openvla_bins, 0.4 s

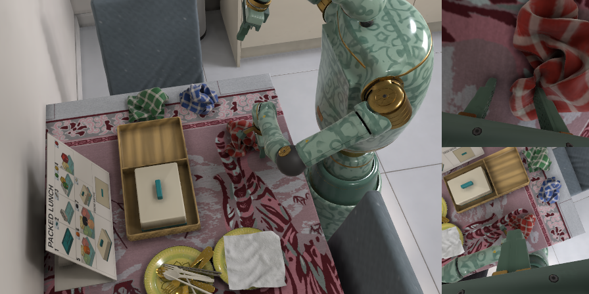R 61 -336 1675, -33 59 74, -2 -79 62, 0. L 145 3 2034, -1 55 83, -19 -82 54, 56. Base. Camera 1629, -1 -61 -79

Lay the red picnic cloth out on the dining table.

128 128 128 128 128 128 0 127 127 130 128 128 128 94 128 128 128
